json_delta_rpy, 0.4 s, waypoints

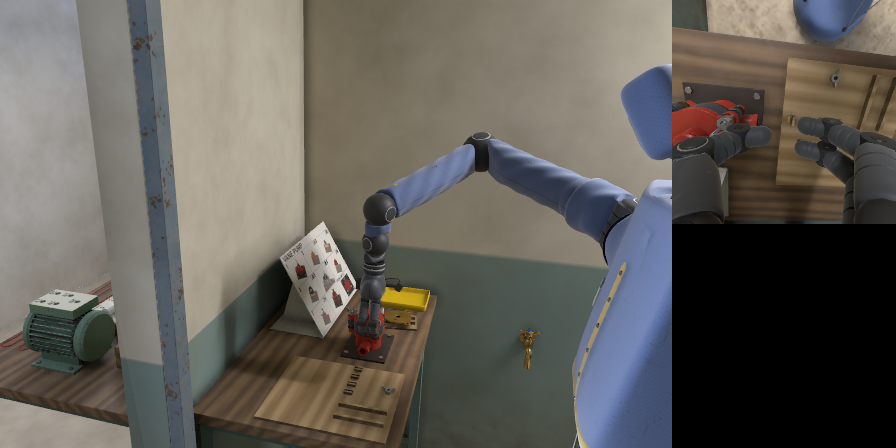R 694 -265 132, 0 5 -100, -13 99 5, 27, tips 0 -26 158, 15 24 160, -15 24 160. Base. Camera 295 1044 882, 35 -89 -30, -93 -37 1

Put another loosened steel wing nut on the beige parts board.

{"arm": {"position": {"x": 96.3, "y": -110.2, "z": 10.6}, "rotation": {"roll": -0.3, "pitch": 0.0, "yaw": 0.9}, "thumb": {"thumb_x": 0.0, "thumb_y": -0.1, "thumb_z": 0.0}, "middle": {"middle_x": 0.0, "middle_y": -0.8, "middle_z": -0.1}}, "base": {"forward": 0.0, "left": -0.1, "turn_left": 0.0}}
